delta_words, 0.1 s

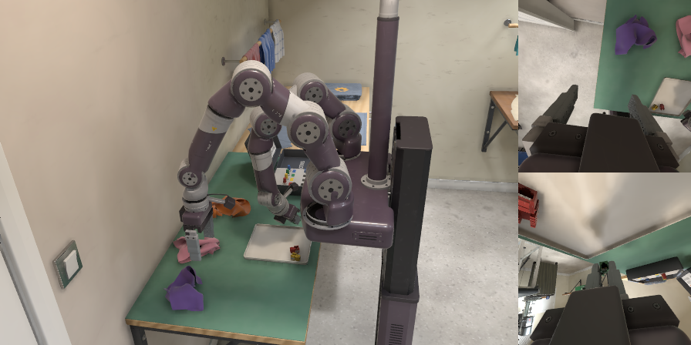R 78 970 1441, 40 76 51, -79 0 62, 16. L -197 750 1012, 0 100 0, 24 0 97, 94. Base. Camera 1040, -3 47 88, 100 6 0

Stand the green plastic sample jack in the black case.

R right 1 up 25 away 14 tipnear 2 cw 7 tipleft 2 close 7 L right 0 tipaway 0 B500500500
